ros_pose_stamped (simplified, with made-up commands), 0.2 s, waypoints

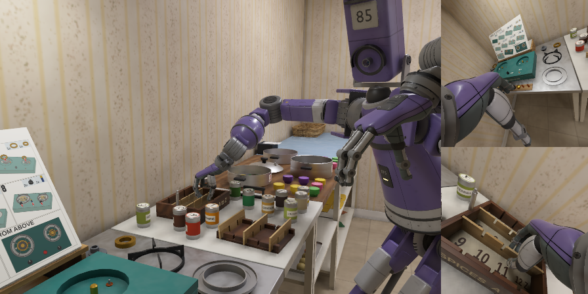R 592 -271 886, 5 -3 -100, 85 -52 6, 20, tips 15 29 124, 24 64 125, 6 65 125, -10 41 65. L 370 442 1146, 0 0 -100, -100 0 0, 96, tips 15 12 123, 21 -106 124, 4 -106 125, -13 -107 122. Base. Camera 702 954 1292, -14 -98 -17, -99 14 -1
right_pose: {position: {x: 0.5921, y: -0.2709, z: 0.8859}, orientation: {x: 0.871, y: 0.490, z: 0.017, w: 0.025}}
right_gripper: {position: 0.0201}
right_thumb: {thumb_x: 0.0146, thumb_y: 0.0293, thumb_z: 0.1242}
right_index: {index_x: 0.0239, index_y: 0.0643, index_z: 0.1254}
right_middle: {middle_x: 0.0065, middle_y: 0.0645, middle_z: 0.1252}
right_ring: {ring_x: -0.0102, ring_y: 0.0407, ring_z: 0.0647}
left_pose: {position: {x: 0.3696, y: 0.4424, z: 1.1461}, orientation: {x: -0.707, y: 0.707, z: -0.001, w: 0.001}}
left_gripper: {position: 0.0960}
left_thumb: {thumb_x: 0.0150, thumb_y: 0.0120, thumb_z: 0.1231}
left_index: {index_x: 0.0211, index_y: -0.1057, index_z: 0.1242}
left_middle: {middle_x: 0.0040, middle_y: -0.1062, middle_z: 0.1253}
left_ring: {ring_x: -0.0126, ring_y: -0.1069, ring_z: 0.1215}
base: {forward: 0.0000, left: 0.0000, turn_left: 0.000}

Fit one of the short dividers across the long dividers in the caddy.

right_pose: {position: {x: 0.5921, y: -0.2710, z: 0.8879}, orientation: {x: 0.871, y: 0.490, z: 0.017, w: 0.025}}
right_gripper: {position: 0.0204}
right_thumb: {thumb_x: 0.0146, thumb_y: 0.0286, thumb_z: 0.1243}
right_index: {index_x: 0.0238, index_y: 0.0647, index_z: 0.1254}
right_middle: {middle_x: 0.0065, middle_y: 0.0646, middle_z: 0.1252}
right_ring: {ring_x: -0.0099, ring_y: 0.0404, ring_z: 0.0660}
left_pose: {position: {x: 0.3698, y: 0.4427, z: 1.1459}, orientation: {x: -0.707, y: 0.707, z: -0.001, w: 0.001}}
base: {forward: -0.0002, left: -0.0001, turn_left: 0.000}
